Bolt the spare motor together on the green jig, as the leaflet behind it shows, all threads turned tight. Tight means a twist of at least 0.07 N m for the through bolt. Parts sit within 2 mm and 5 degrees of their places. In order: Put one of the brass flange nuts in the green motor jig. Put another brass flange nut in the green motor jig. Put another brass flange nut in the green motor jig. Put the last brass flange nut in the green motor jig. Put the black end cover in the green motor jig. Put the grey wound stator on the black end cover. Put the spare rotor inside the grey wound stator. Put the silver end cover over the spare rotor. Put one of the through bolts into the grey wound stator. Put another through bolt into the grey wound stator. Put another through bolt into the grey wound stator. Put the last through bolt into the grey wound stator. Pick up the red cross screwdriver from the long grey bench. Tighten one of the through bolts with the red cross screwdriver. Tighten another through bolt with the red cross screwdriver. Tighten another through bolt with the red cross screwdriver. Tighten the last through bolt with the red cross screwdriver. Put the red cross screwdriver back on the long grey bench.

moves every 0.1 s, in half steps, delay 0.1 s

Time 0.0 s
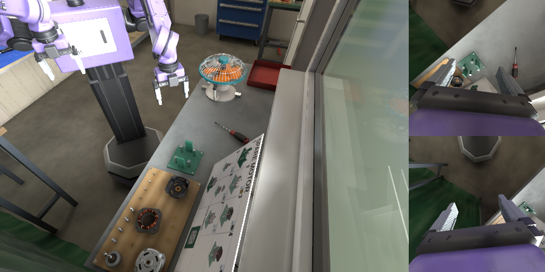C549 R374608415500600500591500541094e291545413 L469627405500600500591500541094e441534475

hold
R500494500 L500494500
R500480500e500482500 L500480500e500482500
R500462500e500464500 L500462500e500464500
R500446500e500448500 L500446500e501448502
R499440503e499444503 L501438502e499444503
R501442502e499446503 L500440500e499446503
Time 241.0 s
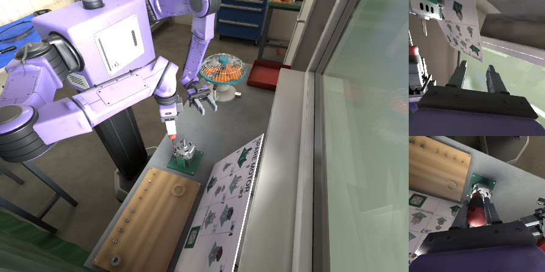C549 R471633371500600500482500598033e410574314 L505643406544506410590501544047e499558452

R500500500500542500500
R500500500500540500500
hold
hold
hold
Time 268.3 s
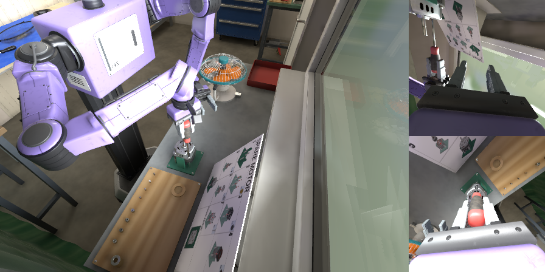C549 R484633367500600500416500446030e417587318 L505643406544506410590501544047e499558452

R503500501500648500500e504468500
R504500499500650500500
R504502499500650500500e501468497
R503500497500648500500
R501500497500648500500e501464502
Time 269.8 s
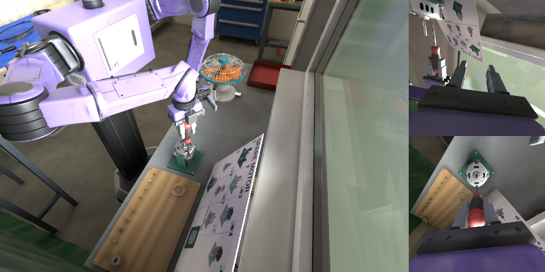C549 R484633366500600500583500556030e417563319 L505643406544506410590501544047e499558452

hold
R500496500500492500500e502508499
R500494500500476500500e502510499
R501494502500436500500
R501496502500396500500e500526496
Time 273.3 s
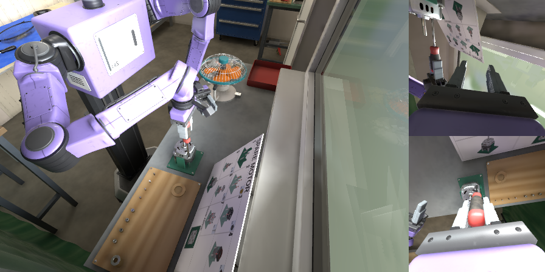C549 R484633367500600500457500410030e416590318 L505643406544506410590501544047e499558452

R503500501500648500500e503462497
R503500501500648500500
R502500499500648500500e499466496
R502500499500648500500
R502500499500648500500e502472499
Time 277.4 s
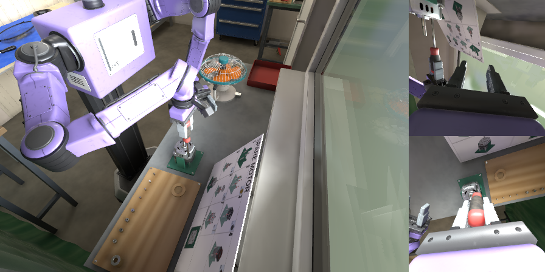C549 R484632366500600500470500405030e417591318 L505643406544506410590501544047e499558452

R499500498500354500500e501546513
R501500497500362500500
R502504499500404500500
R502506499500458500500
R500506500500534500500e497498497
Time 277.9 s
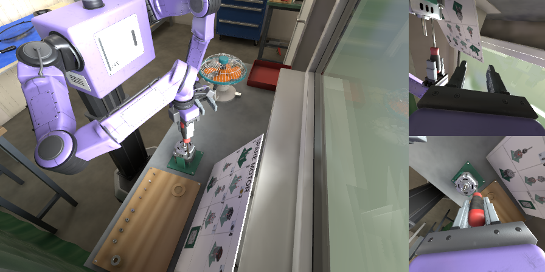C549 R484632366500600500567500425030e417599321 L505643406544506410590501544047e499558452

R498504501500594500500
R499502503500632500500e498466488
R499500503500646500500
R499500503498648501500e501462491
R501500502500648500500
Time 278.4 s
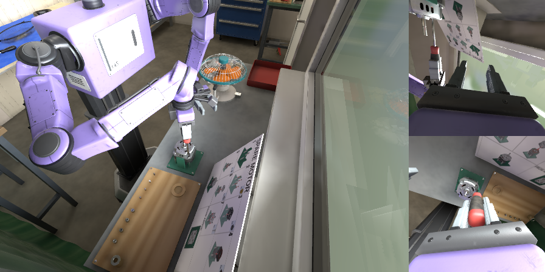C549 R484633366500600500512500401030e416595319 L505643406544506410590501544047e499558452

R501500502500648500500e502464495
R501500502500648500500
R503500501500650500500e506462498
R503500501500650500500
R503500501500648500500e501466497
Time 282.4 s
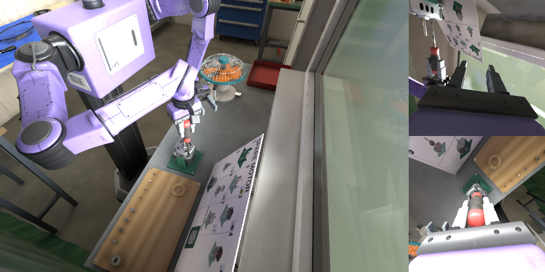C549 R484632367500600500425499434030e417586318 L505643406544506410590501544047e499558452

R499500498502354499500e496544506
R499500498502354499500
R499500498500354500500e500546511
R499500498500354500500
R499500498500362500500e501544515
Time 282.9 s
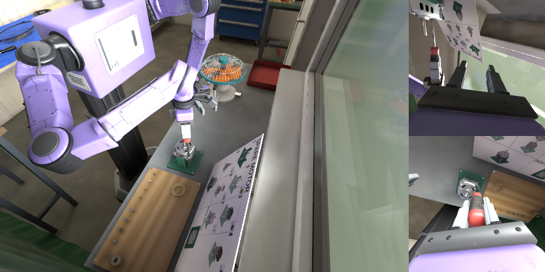C549 R484632366500600500525500403030e417595319 L505643406544506410590501544047e499558452

R502502499500402500500
R500506500500458500500
R500506500500534500500
R499504503500594500500e496476489
R499502503500632500500
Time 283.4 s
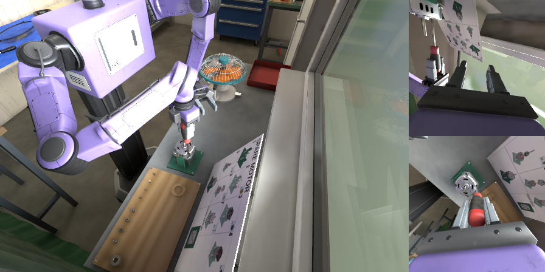C549 R484633366500600500560500420030e417600321 L505643406544506410590501544047e499558452

R499500503500646500500e500462489
R499500503500648500500
R501500502500648500500e502464493
R501500502501648502500
R503500501501648502500e502464495
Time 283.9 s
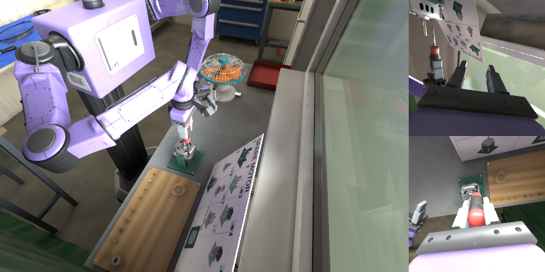C549 R484633367500600500457500410030e416592318 L505643406544506410590501544047e499558452

R503500501501648502500
R503500501498648501500e503464497
R503500501498648501500
R503500501498648501500e501468497
R502500499500650500500
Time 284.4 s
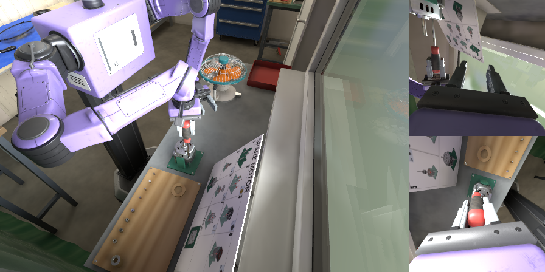C549 R484633367500600500400500499030e417583317 L505643406544506410590501544047e499558452

R502500499500650500500e502468499
R503502497500650500500
R503502497500648500500e503466503
R501502497500648500500
R501502497500650500500e501466504
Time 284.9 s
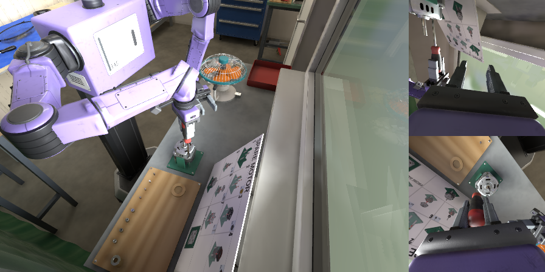C549 R485633367500600500456500590030e417575317 L505643406544506410590501544047e499558452

R500502496500650500500
R499502496500650500500e500464504
R499502496500648500500e497466503
R499502498498640501500
R499500498498598501500
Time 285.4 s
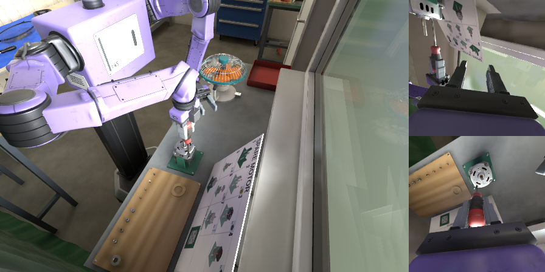C549 R485633366500600500553500585030e417567318 L505643406544506410590501544047e499558452

R499500498498552501500
Re500502500
R499500498500504500500
hold
hold
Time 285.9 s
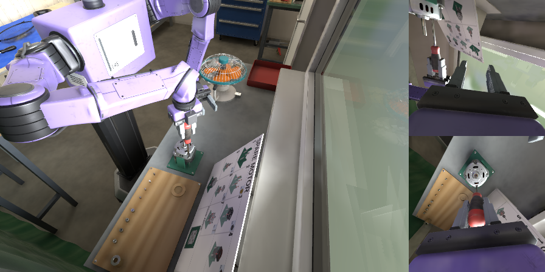C549 R485633366500600500584500554030e417564318 L505643406544506410590501544047e499558452

R500496500498492501500
R500494500498478501500
R501492502498440501500
R501496502500404500500e500524496
R501498502500376500500
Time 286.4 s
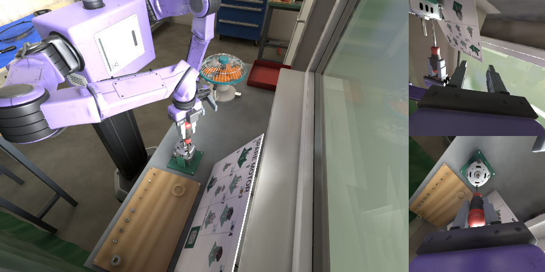C549 R485632366500600500571500571030e417565318 L505643406544506410590501544047e499558452

R501500502500368500500e500538494
R501500502500364500500
R501500504500364500500e500538496
R499500503500364500500
R499498503500364500500e499538496
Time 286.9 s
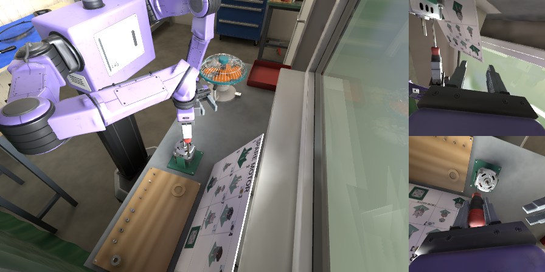C549 R485632367500600500479500598030e417572317 L505643406544506410590501544047e499558452

R499500503500364500500
R499500503500364500500e500538500
R499500503500364500500
R496500501500364500500e501536502
R496498501500364500500
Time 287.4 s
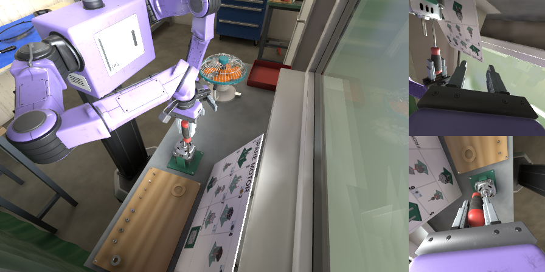C549 R485632367500600500405500532030e417579317 L505643406544506410590501544047e499558452

R496500500500364500500e499538503
R497500499500364500500
R497502499500372500500e500538504
R500504500500410500500
R498506501500460500500
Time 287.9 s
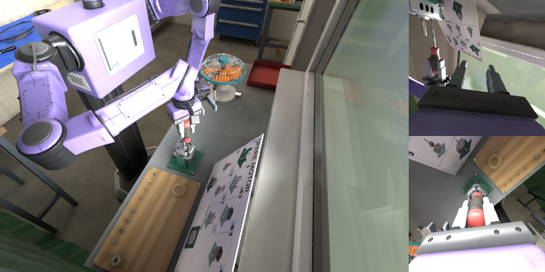C549 R484633367500600500422500438030e417587318 L505643406544506410590501544047e499558452

R501504502500532500500
R501502502500590500500e499480496
R503502501500626500500
R502500499500638500500e501468497
R502500499500640500500
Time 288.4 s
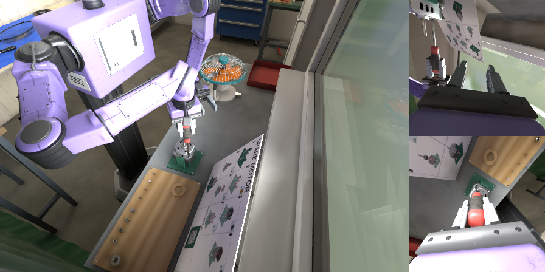C549 R484633367500600500403500475030e417586318 L505643406544506410590501544047e499558452

R502500499500640500500e502470499
R502500499500640500500
R502500499500640500500e503470501
R501500497500642500500
R501500497500642500500e501464502
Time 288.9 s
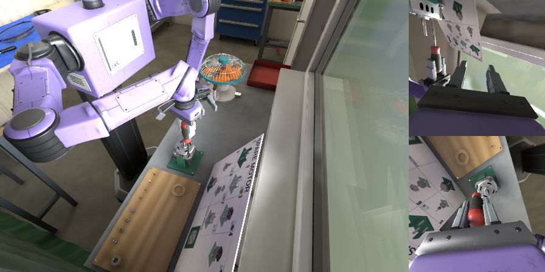C549 R484633367500600500430500571030e417578317 L505643406544506410590501544047e499558452

R501500497501642502500e501468502
R501500497501634502500
R501500497501594502500
R499500498500550500500
hold
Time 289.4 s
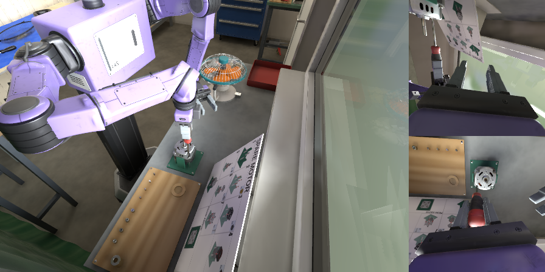C549 R485633366500600500514500599030e417571317 L505643406544506410590501544047e499558452

hold
hold
R500500500498522501500
R500500500498540501500e500494500
R500500500498538501500
hold
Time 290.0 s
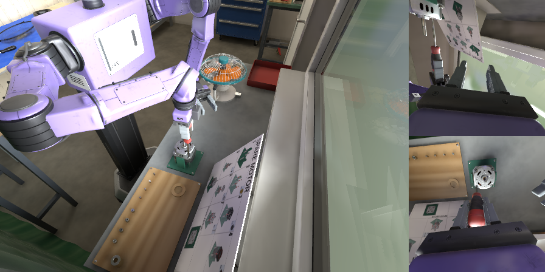C549 R485633366500600500527500596030e417570318 L505643406544506410590501544047e499558452

hold
R499500498500504500500
hold
hold
R500500500
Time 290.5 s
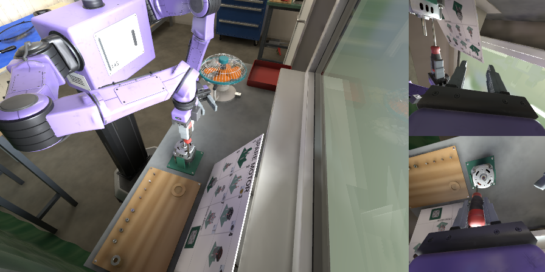C549 R485633366500600500535500594030e417570318 L505643406544506410590501544047e499558452

R500500500500506500500
R500500500500518500500
R500500500500532500500
R500500500500530500500
hold
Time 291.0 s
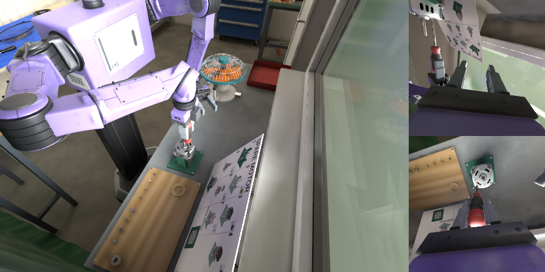C549 R485633366500600500541500591030e417569318 L505643406544506410590501544047e499558452

hold
hold
R500498500500492500500
R500496500500480500500
R500496500500468500500e499512498
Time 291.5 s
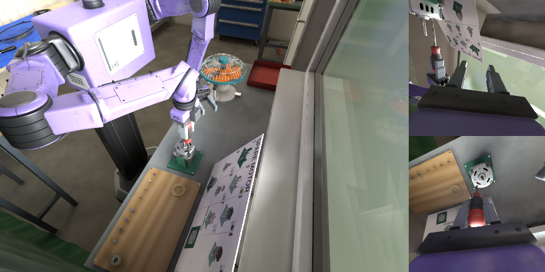C549 R485633366500600500546500589030e417568318 L505643406544506410590501544047e499558452

R500496500500462500500
R500494500500456500500
R500494500500456500500
R499496503499458498500
R499494503500456500500
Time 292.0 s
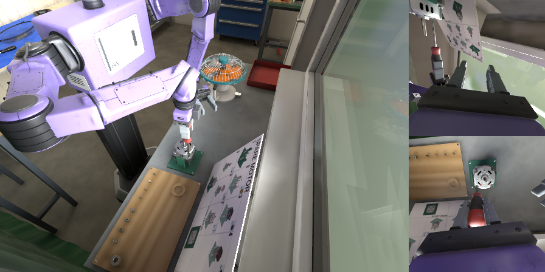C549 R485633366500600500522500597030e417570318 L505643406544506410590501544047e499558452

R501480502500430500500e499512498
R501462502500398500500e499512498
R497448503500374500500e499514498
R492444507500366500500e503508501
R480454516500364500500e497514497
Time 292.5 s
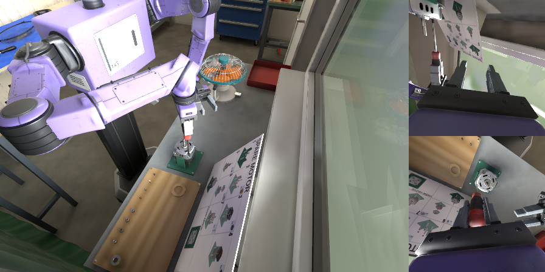C549 R485627367500600500460500592030e417572317 L505643406544506410590501544047e499558452

R468468527500364500500e494514496
R456484536500364500500e494522496
R454494541500364500500e497530497
R463498548500364500500e510538505
R476500554500362500500e524536512
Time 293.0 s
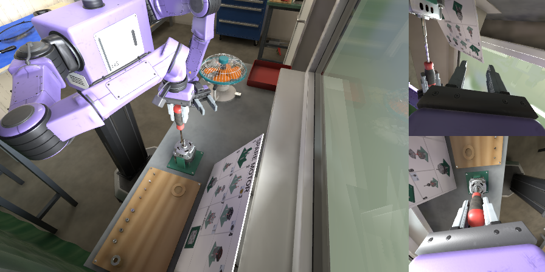C549 R478621372500600500401500513030e416576317 L505643406544506410590501544047e499558452

R488502560500362500500e538540520
R496508557500364500500e542544527
R500524545500364500500e533564526
R500538528500364500500e517576521
R498548511500364500500e503586520
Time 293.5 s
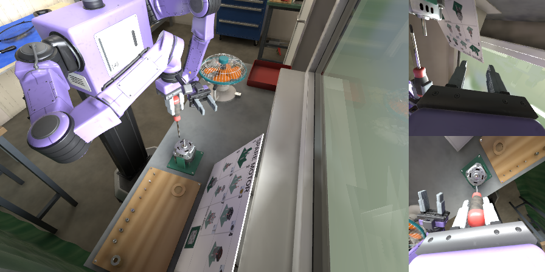C549 R475622384500600500438500421030e423586321 L505643406544506410590501544047e499558452

R499546503500372500500e494582517
R500530500500410500500e495558515
R500514500500454500500e497530508
R500504500500486500500e499508503
R500500500
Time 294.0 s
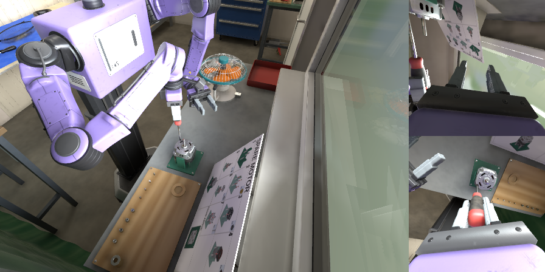C549 R475630385500600500514500401030e423600325 L505643406544506410590501544047e499558452

hold
hold
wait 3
R500502500
R500504500
R500508500
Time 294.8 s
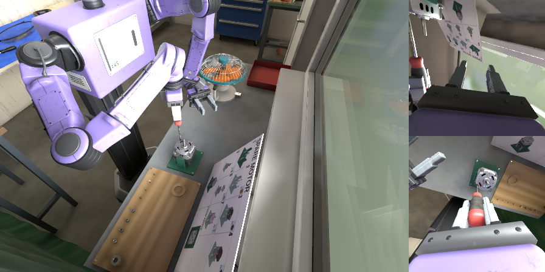C549 R475630385500600500515500401030e423601325 L505643406544506410590501544047e499558452

R501508502
R499510503
R498508501
R498506501
hold
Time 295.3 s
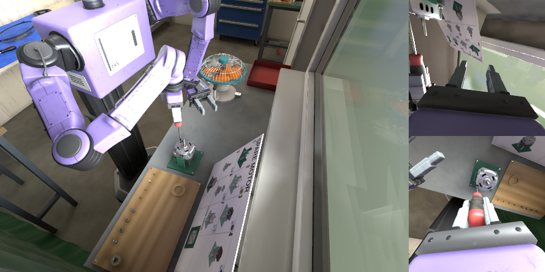C549 R475632385500600500515500401030e422602325 L505643406544506410590501544047e499558452

R500502500
hold
hold
R500502500500546500500
R498502501500592500500e500472489
R498502501500628500500
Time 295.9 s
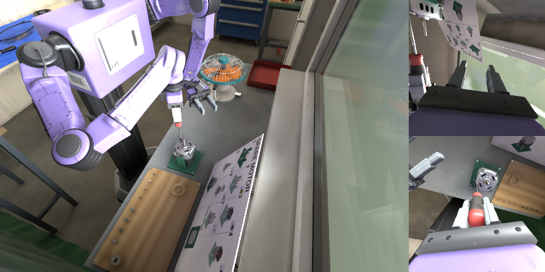C549 R475632385500600500509500400030e422601325 L505643406544506410590501544047e499558452

R501500502500636500500e501456487
R501500502501638502500
R503500501501638502500e503456492
R503500501501638502500
R503500501499636503500e504460494
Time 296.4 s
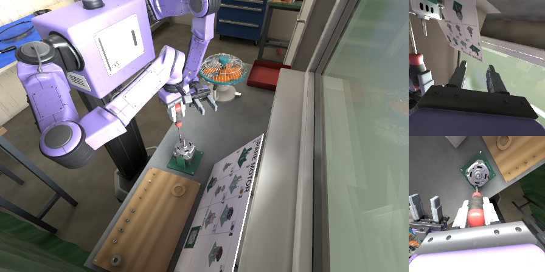C549 R475632386500600500421500438030e422592322 L505643406544506410590501544047e499558452

R501500502498636501500
R500500500498638501500e500460494
R502500499500638500500
R502500499500638500500e502460499
R502500499501638502500
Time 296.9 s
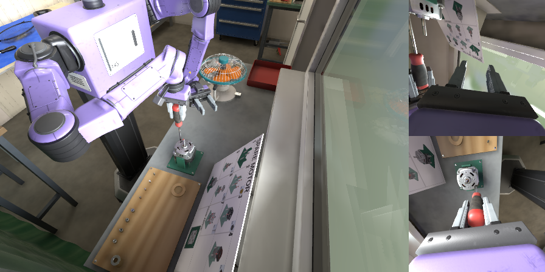C549 R475632386500600500407500537030e423582321 L505643406544506410590501544047e499558452

R501500497500638500500e501460502
R501500497500638500500e497464499
R499500498500638500500
R499500498500638500500e499462503
R499500498500638500500
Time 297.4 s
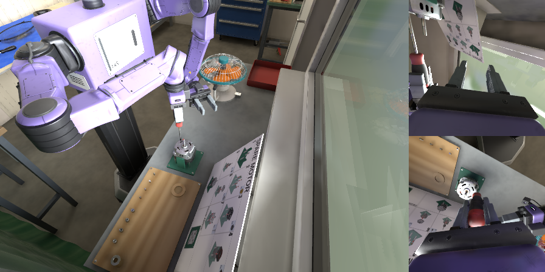C549 R476632386500600500474500597030e423573320 L505643406544506410590501544047e499558452

R499500498500638500500e498460505
R499500498500630500500
R499500498500592500500
hold
R499500498500514500500
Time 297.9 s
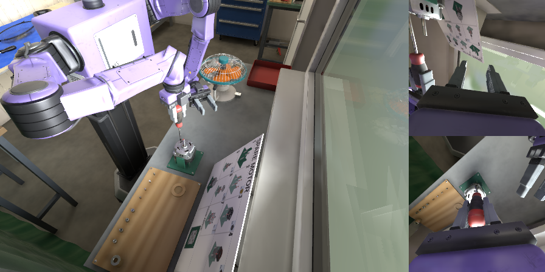C549 R475633385500600500573500568030e422564322 L505643406544506410590501544047e499558452

hold
hold
R500500500
hold
R500498500498496501500e501510497
R500494500500488500500e503508501
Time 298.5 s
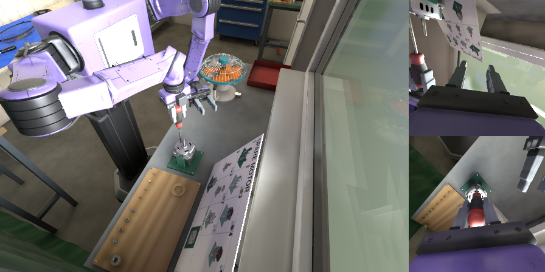C549 R475633385500600500577500564030e422563322 L505643406544506410590501544047e499558452

R500494500500460500500
R501494502500416500500e500520496
R501498502500380500500e502536495
R501498504500360500500e505544496
R501500502500356500500e502548495
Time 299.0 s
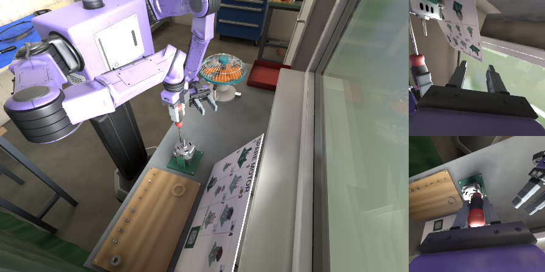C549 R476632385500600500535500594030e422567321 L505643406544506410590501544047e499558452

R501500502500354500500
R499500503500354500500e504546500
R499500503500354500500
R497500503500354500500e503548503
R496500501500354500500
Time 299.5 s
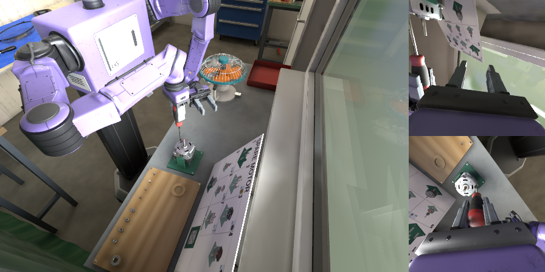C549 R476632386500600500432500573030e423577320 L505643406544506410590501544047e499558452

R496500501500354500500e498546501
R498500501500354500500e499546503
R498500501500354500500e500552506
R498500501500354500500
R496500500500354500500e497550508
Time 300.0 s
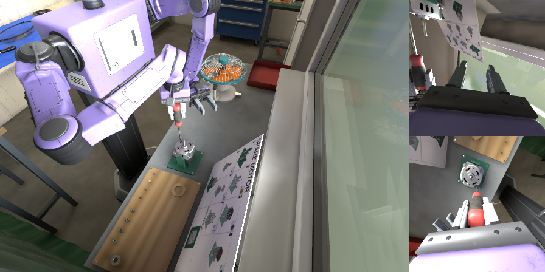C549 R475632386500600500404500472030e423587321 L505643406544506410590501544047e499558452

R497500499502352499500
R497500499502354499500e496552512
R499500498500354500500
R499500498500354500500
R499500498500354500500e499528509
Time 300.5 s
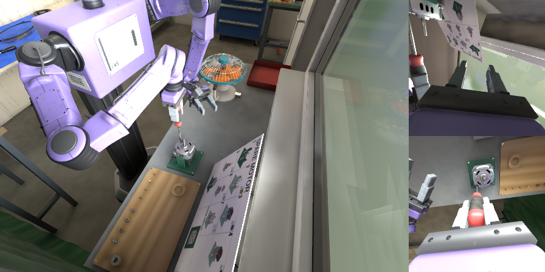C549 R475632385500600500482500402030e422598323 L505643406544506410590501544047e499558452

R499500498500354500500e497516503
R501498497500354500500e498506501
R501500497500380500500e499496498
R502504499502428499500
R500508500502498499500
